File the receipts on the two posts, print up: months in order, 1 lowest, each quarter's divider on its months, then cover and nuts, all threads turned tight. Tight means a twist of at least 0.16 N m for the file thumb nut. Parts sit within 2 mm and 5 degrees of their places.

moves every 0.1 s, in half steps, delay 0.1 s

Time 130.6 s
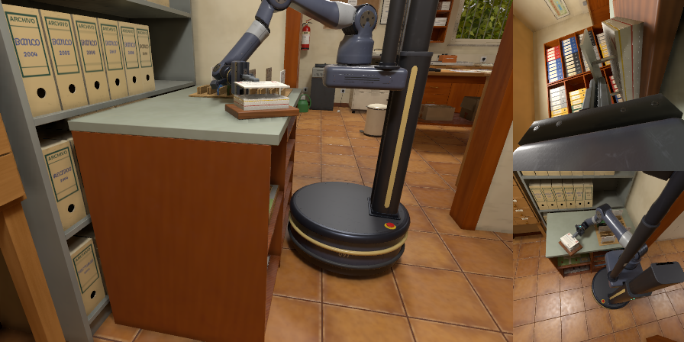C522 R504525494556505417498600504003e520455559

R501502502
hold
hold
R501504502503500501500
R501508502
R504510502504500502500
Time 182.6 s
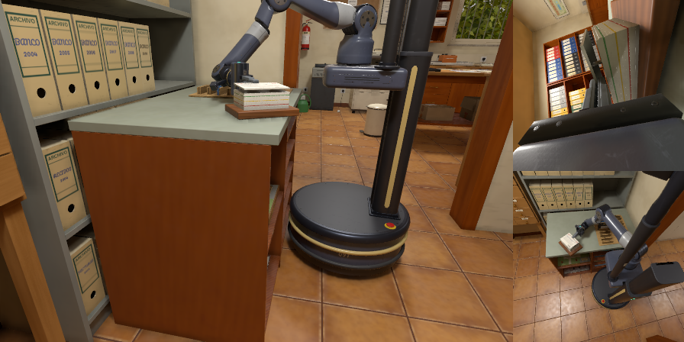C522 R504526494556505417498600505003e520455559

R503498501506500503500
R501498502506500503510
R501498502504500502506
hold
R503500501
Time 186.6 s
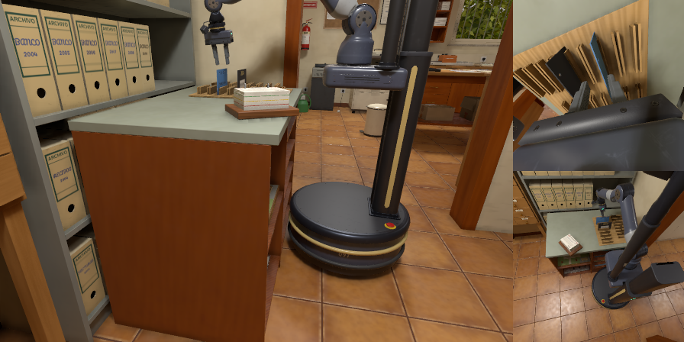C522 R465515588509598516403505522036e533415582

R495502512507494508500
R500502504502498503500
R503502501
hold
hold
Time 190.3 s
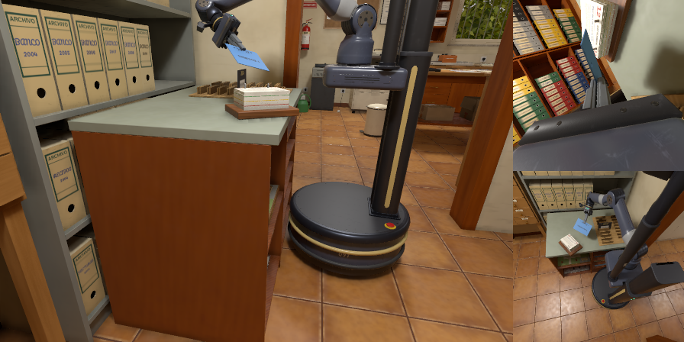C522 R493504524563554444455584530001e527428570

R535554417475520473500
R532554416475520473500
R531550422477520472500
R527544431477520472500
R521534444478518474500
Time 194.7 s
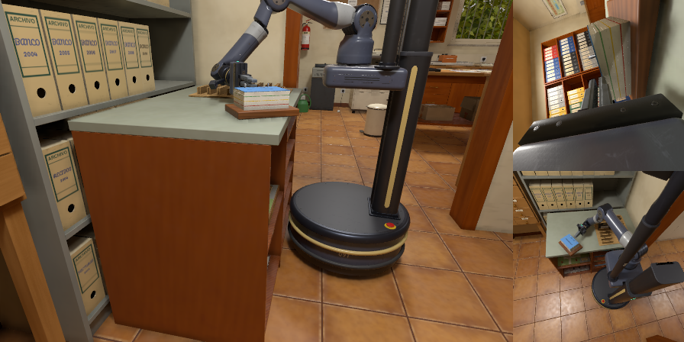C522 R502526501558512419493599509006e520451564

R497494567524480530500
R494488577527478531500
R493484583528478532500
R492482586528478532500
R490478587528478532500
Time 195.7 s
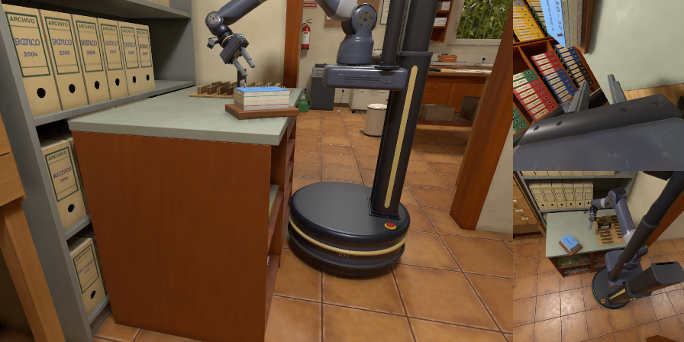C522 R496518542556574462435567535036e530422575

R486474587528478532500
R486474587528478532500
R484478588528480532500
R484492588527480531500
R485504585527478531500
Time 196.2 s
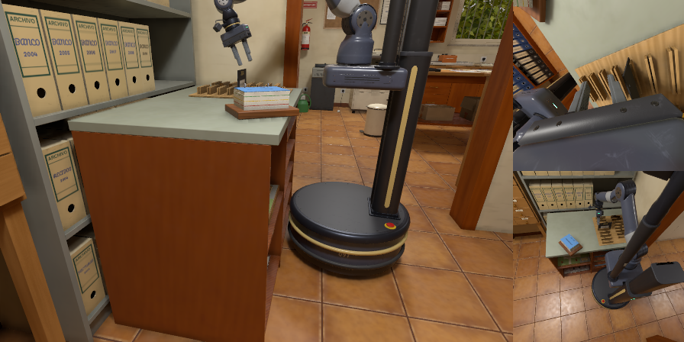C522 R491512566534594493412534533036e540408579

R485510574527478531500
R488514558523482528500
R491514540519486521500
R494510526514490515500
R498506513508496509500
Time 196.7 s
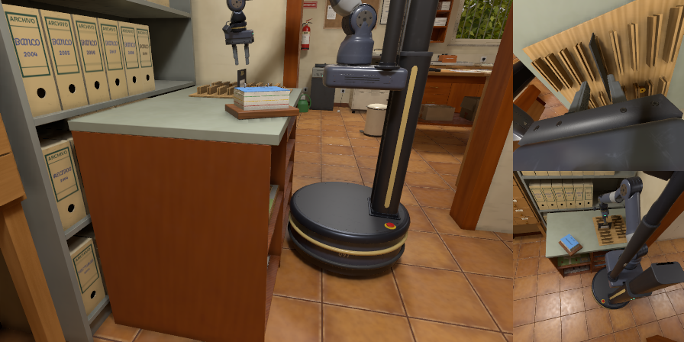C522 R487515584508598518402504521036e546402580

R500504504
hold
hold
hold
R504514502500500500490
R504530507500500500482
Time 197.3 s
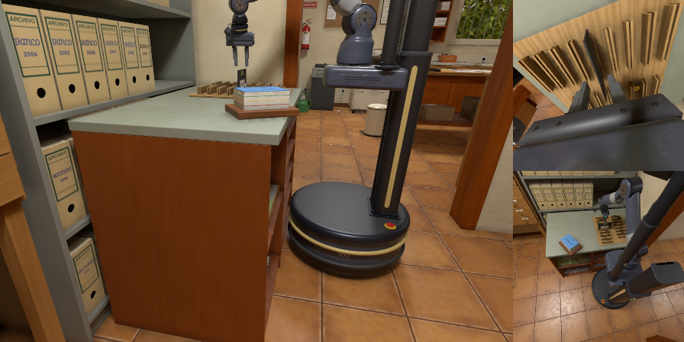C522 R486516586504598521402500519036e547401580

R504532507
R502524503500500500488
R501514502
R501506502498500501487
hold
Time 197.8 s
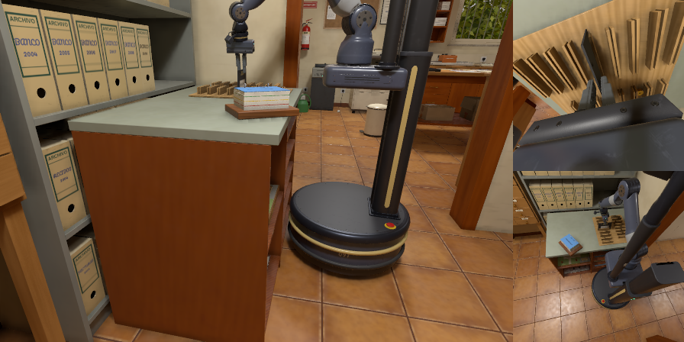C522 R486523587504598521402500519013e543405580

R503500501500500500500
hold
R503496501
R503484501
R503464501
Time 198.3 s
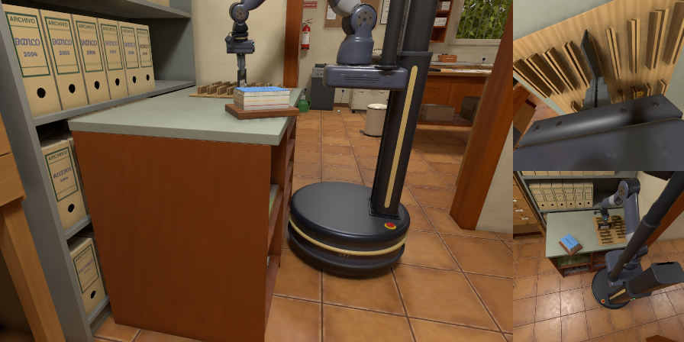C522 R486523587504598521402500519002e543404580

R504440495496502498500
R505424485493504492500
R513434467486512480500
R515458447478518474500
R517482430474518471500
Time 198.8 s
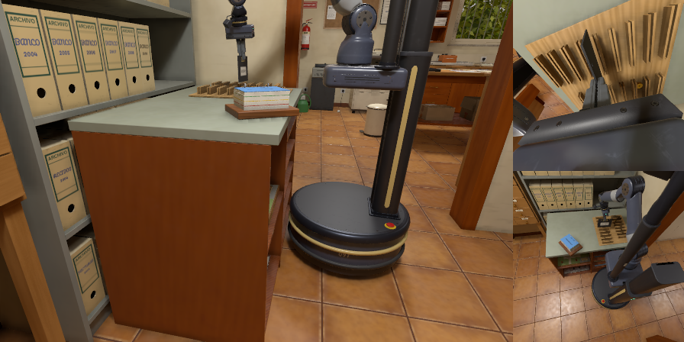C522 R488508583512598515403508523002e549399581

R520492419473518469500
R521496414475520468500
R522498411475520468500
R520498412473520469500
R521496414474520471500
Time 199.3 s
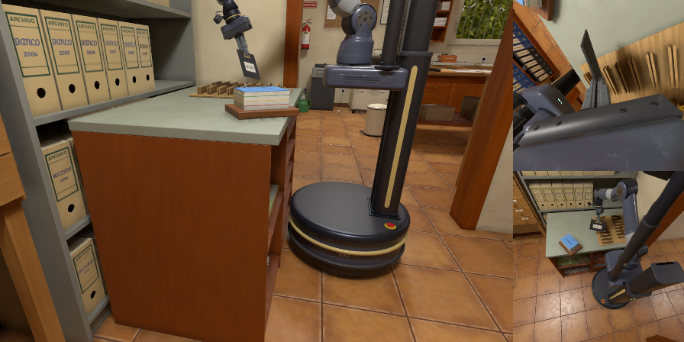C522 R493505561540591488416541534002e541407577

R521494414474520471500
R519494413473522469500
R517498414473522469500
R517502414473520469500
R518514411473520469500
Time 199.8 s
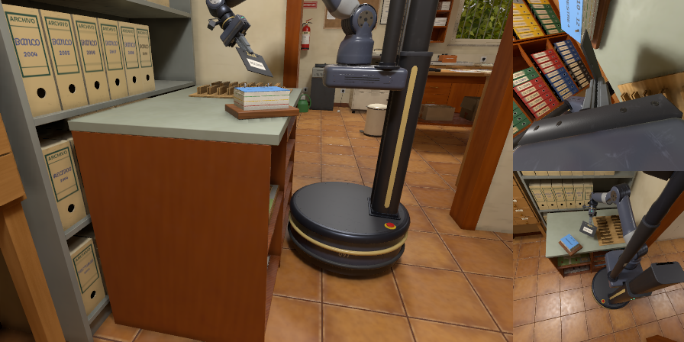C522 R498504537558571459439571535002e534416573

R516526412473522469500
R515536415476522470500
R515542415476520470500
R514546416473522469500
R513546419474522471500
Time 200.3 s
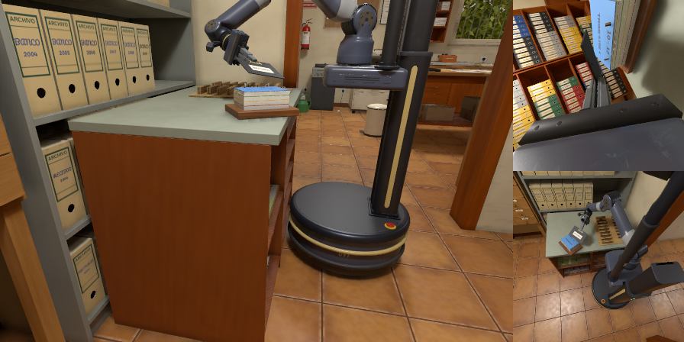C522 R502511512564540434468592524002e526431567

R510542429477520472500
R507534445478518474500
R505526465483516480500
R504518479490510487500
R504512491494506494500
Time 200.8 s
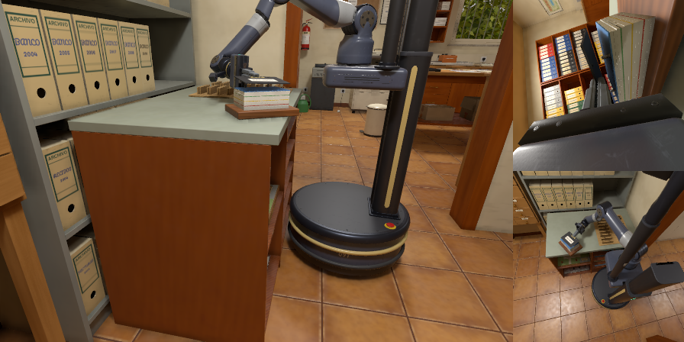C522 R504521495558509419495600508002e521449560

hold
hold
hold
R501500502
R501504502500498500500
R501506502
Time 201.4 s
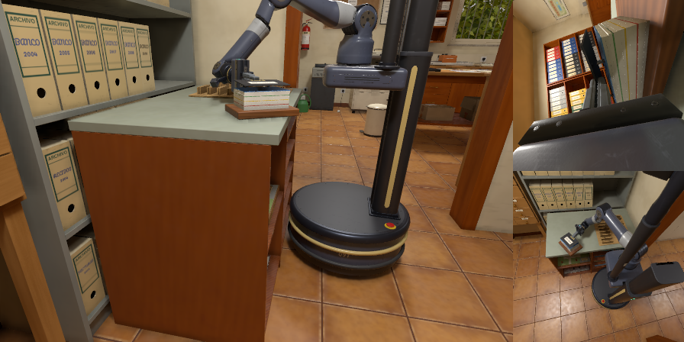C522 R504523494556506417498600505002e521452559

R503506501
R503504501
R503506501
R501504502
hold
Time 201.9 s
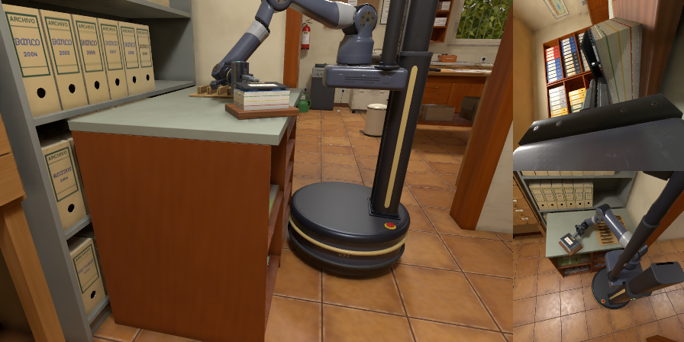C522 R504525494556506418498600505002e520454559

hold
R503500501500500500510
R503500501500500500507
hold
hold
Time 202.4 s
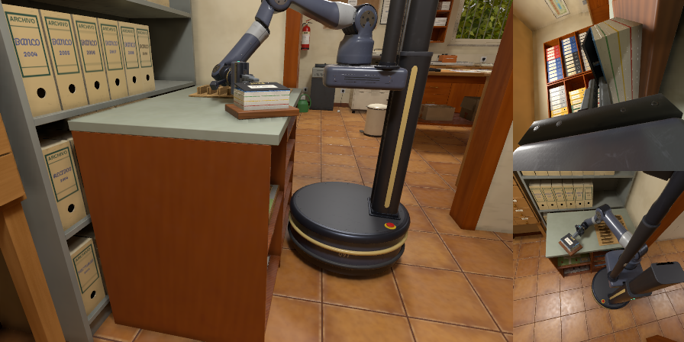C522 R504525494556505418498600505006e520455559

hold
R501502502
R501500502
R498500508
R493500516
R486500527
R482500536504502502500
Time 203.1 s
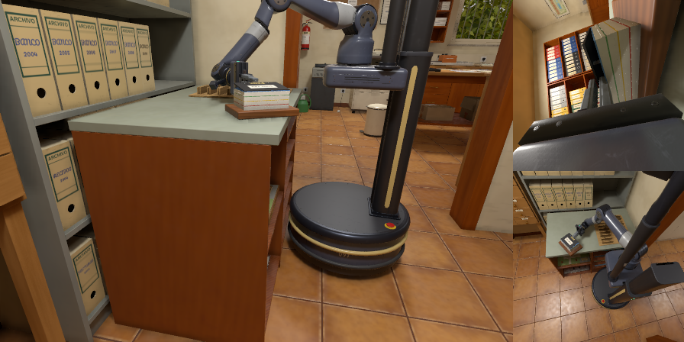C522 R503525496557505418499600505007e520455560

R493502548513504506500
R509504559524506509538
R524504576530506512500
R529506594533506513500
R533506604530506512500
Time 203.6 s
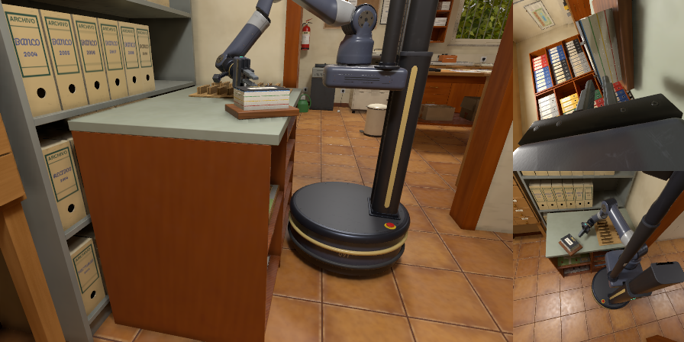C522 R504526512551524418492597523022e520444569

R534506605530506512500
R532506606530506512500
R532504606529506511500
R532504606529506511500
R532506606530506512500
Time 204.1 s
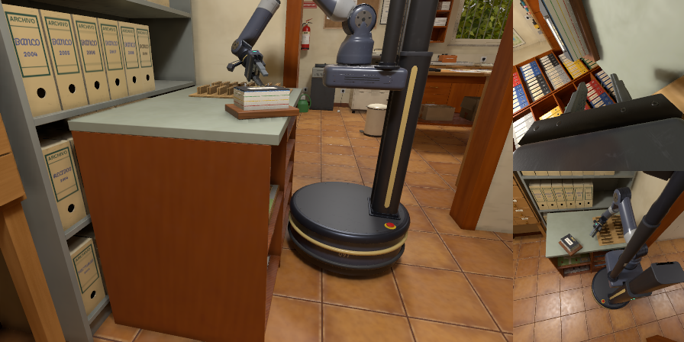C522 R512528541541551425484585550046e527425585

R530506607530506512500
R531504609531506510500
R530504607531506510500
R531504609530506512500
R530504607529506511500
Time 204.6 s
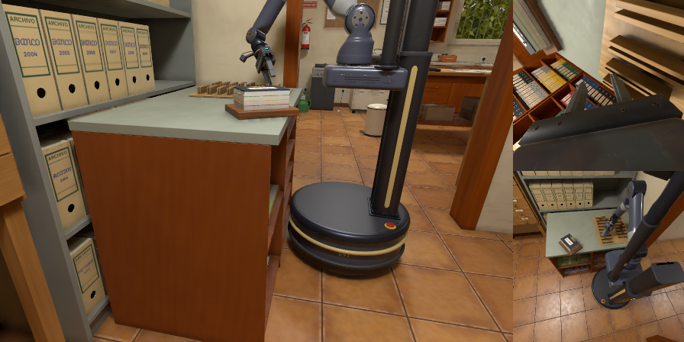C522 R520529571530574440479566572046e538411598

R530504607531506510500
R529504610532506511500
R530504612530506512500
R530506612529506511500
R528508608531506510500
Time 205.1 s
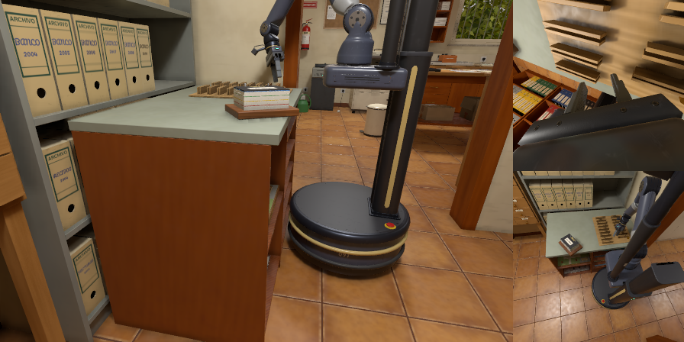C522 R527531601517591461478542588046e551402609

R527508609531506510500
R528506608530506512500
R526508605533508513500
R522508594534508510500
R516506572528506509500
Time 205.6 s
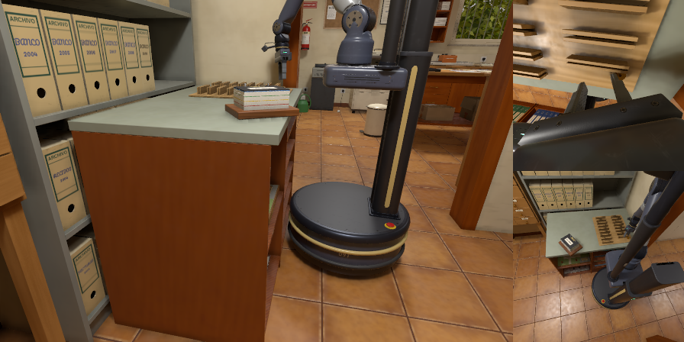C522 R534533630505599488481513597046e561398617

R510504545520504507500
R503504521511502503500
hold
R501502502
hold
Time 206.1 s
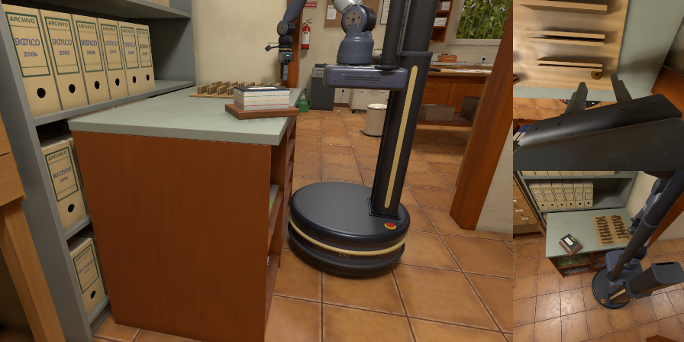C522 R536534639500600500483500599046e563397619

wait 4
R501500497
hold
hold
hold
R498524497501500502496
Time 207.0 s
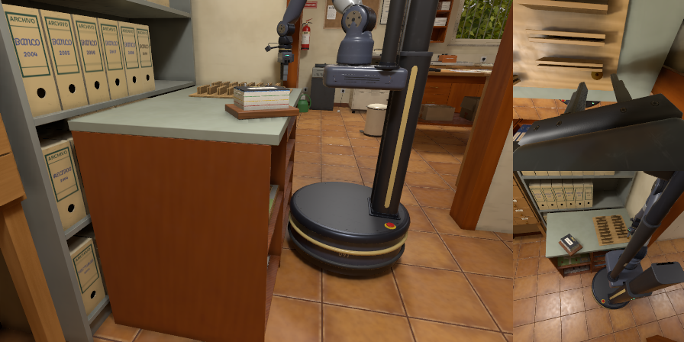C522 R536534639500600500483500599046e563398619

R495546496501500502491
R495546496
R499532498500500500496
R500520500
R500510500
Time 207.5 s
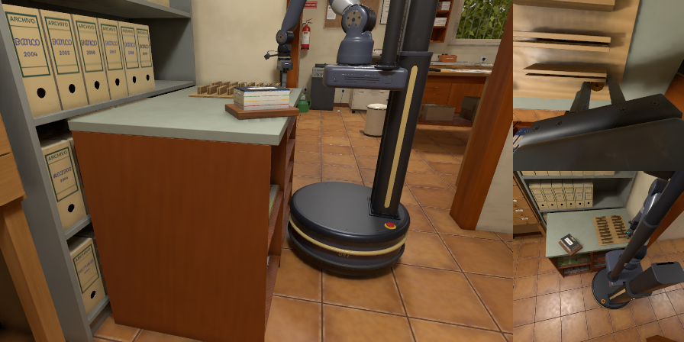C522 R535544638500600500483500599033e556405623

hold
hold
R501500502500500500467
hold
hold
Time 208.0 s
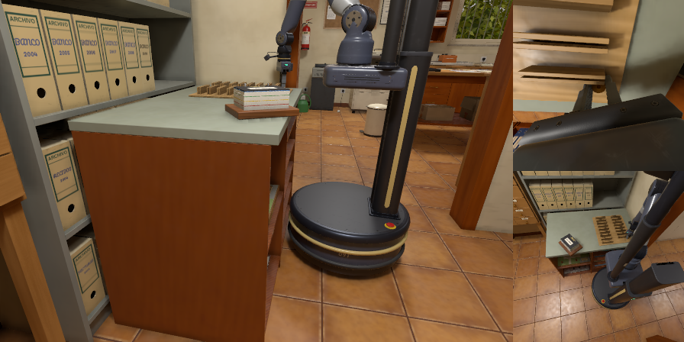C522 R535545638500600500484500599024e555405624

hold
R502496496
R502482496
R502464496
R500438493
R498418485500496500500
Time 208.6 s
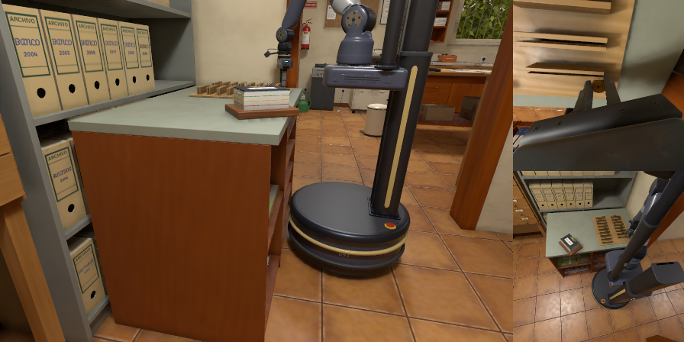C522 R535539638500600501484499599023e558402622

R494420457500486500500
R488436428500480500500
R487448410499480498500
R487458406497480499500
R485466402498482501500
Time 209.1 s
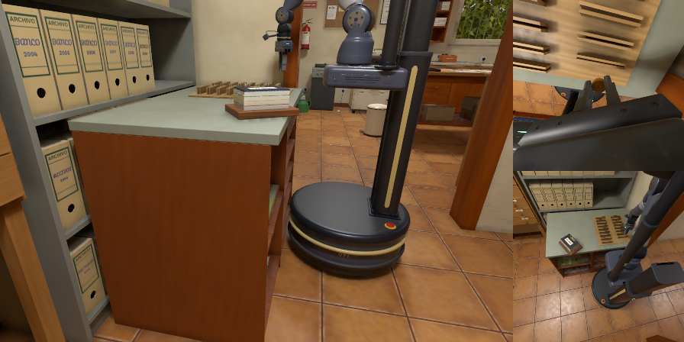C522 R532520618500600501468499595023e571388601

R483470399498482501500
R484478396497482499500
R484486396497482499500
R482492397498480501500
R483496394498480501500
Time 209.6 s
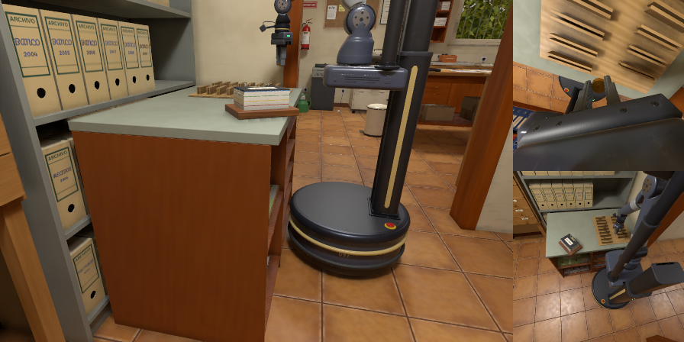C522 R528515593500600501453499588023e574385590

R483500394498482501500
R481500395498482501500
R481500395497480499500
R482500397497482499500
R484502396498482501500
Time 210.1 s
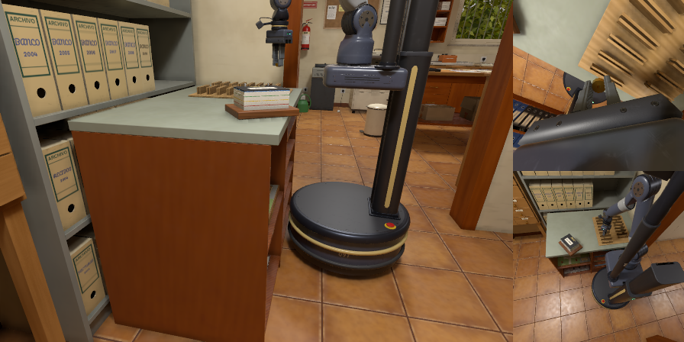C522 R524514564500600501438499578023e572386578

R484502396498482501500
R481500395499480498500
R481500395499480498500
R483502394498482501500
R484502396498482501500
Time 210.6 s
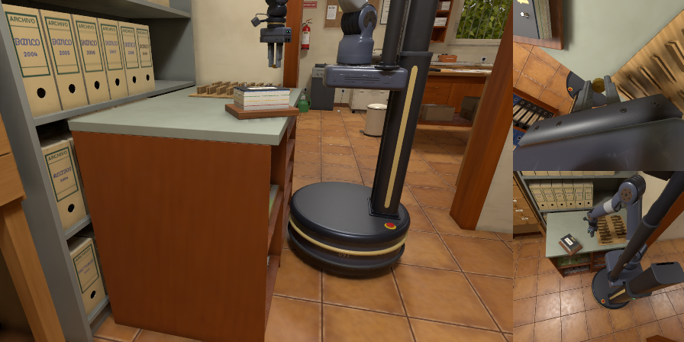C522 R519514535500600501425499566023e567390564

R482500397497482499500
R482500397497482499500
R484500401498482501500
R485502411498484501500
R489500433500490500500
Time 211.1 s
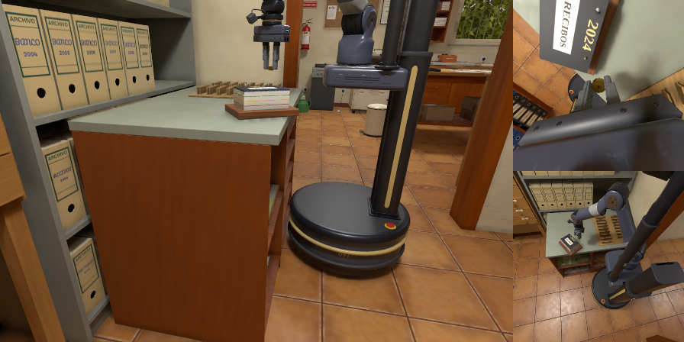C522 R515515506500600501415500552023e563398549

R494500457500496500500
R497500479498498501500
R499502494
hold
hold
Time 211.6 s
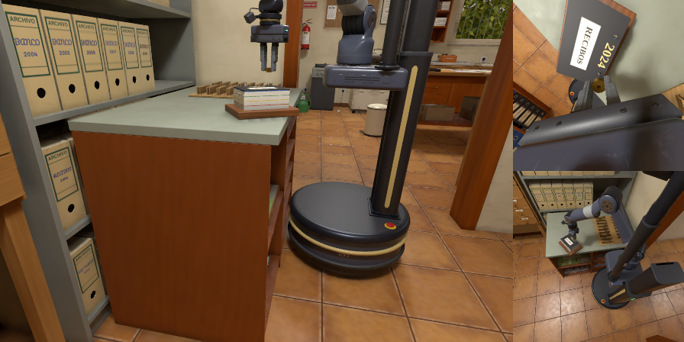C522 R514516498500600500413500549023e561403543

hold
hold
R502498503
hold
R502498503
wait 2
R502510503
R502520503
R502524503
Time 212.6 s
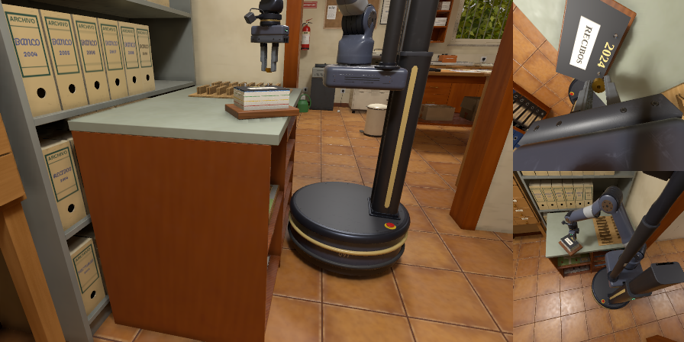C522 R514517498500600500413500549023e560403543

R502522503
R501516502
R501508502
R501502502
hold
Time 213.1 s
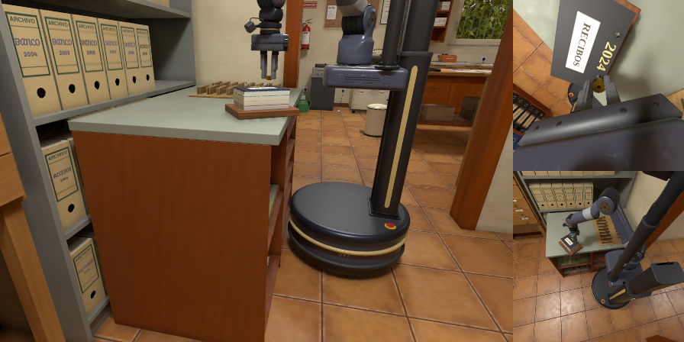C522 R514522499500600500413500549023e559405542

hold
R501500502
R500502500
R502504499
R503504501
R501506502
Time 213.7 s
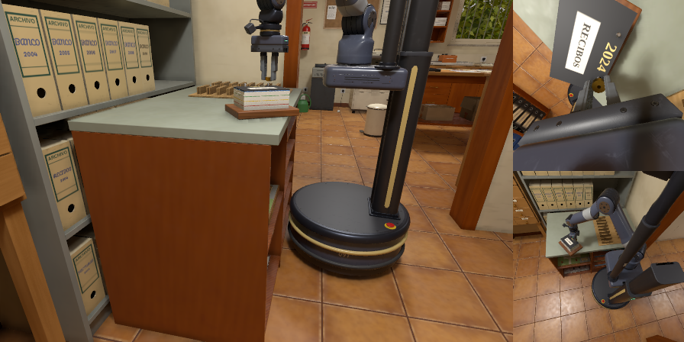C522 R514523498500600500413500549023e559406541

R501506502
R501504502
R501502502
R501504502
hold
R501498502
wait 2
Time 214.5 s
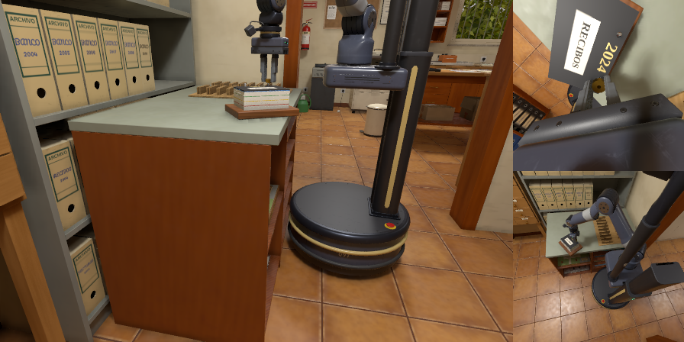C522 R514524499500600500413500549023e558406541

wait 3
R501498502500544500500
R501498502500588500500
R501498502500602500500
R501500502500602500500
R501500502500604500500
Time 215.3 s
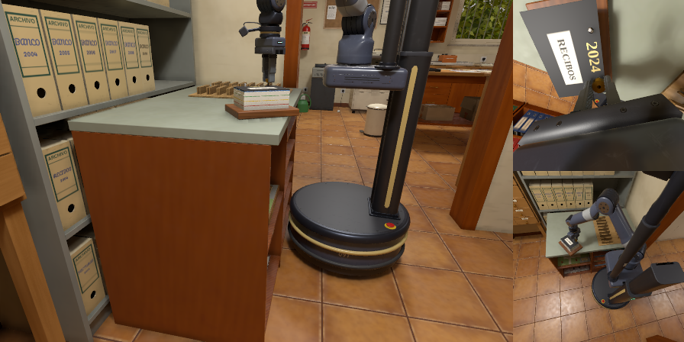C522 R514524499500600501458499591023e558406541

R503498501498604501500
R503498501498602501500
R501498502500604500500
R500498500500604500500
R501500502500604500500
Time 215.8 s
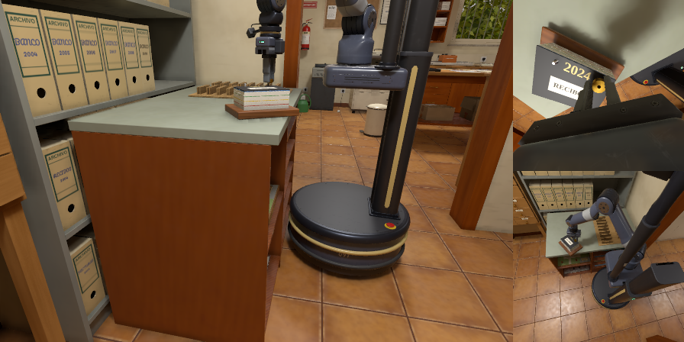C522 R514524499500600501553499585023e558406541

R501500502498604501500
R501498502498604501500
R501498502500604500500
R501498502500602500500
R501500502500602500500
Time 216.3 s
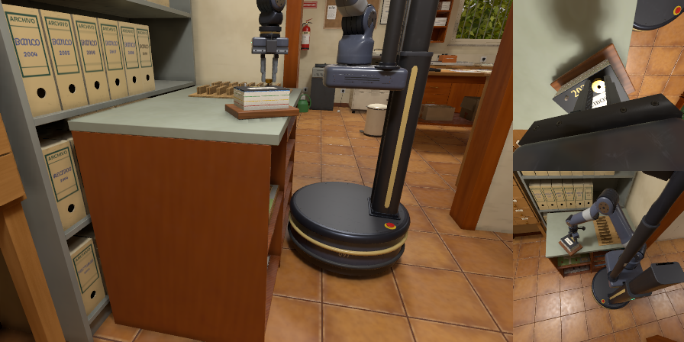C522 R514524499500600500600500502023e558406541

R501500502500598500512
R501500502500560500500
R501500502500522500500
hold
hold
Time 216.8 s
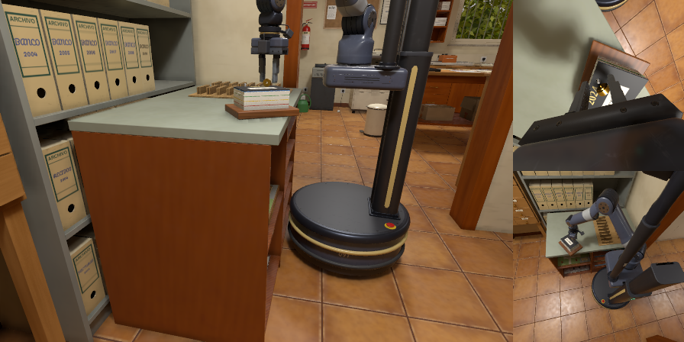C522 R514524499500600501585500448035e558407541

hold
hold
R503498501498492501500
R503498501500450500500
R501498502500406500500
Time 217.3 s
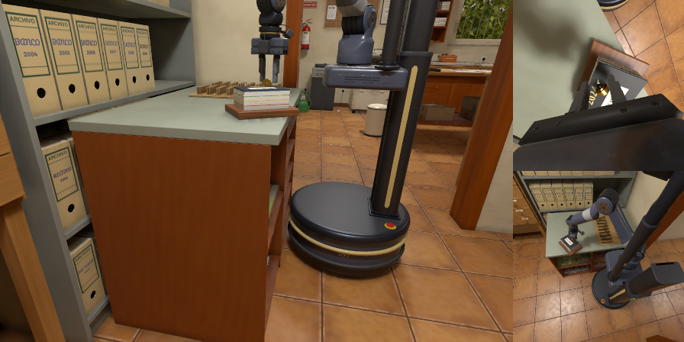C522 R514524499500600500593500462035e558406541

R501498502500388500500
R501498502500386500500
R501498502500384500500
R501500502500386500500
R501498502500384500500
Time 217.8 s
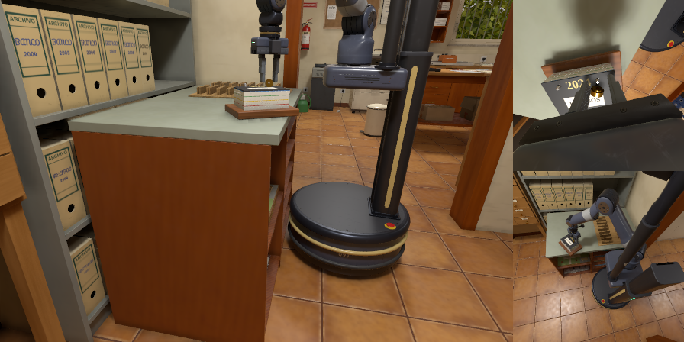C522 R514524499500600501583500556035e558406541

R501498502500384500500
R503500501500384500500
R501500502500386500500
R501498502500386500500
R501498502500384500500
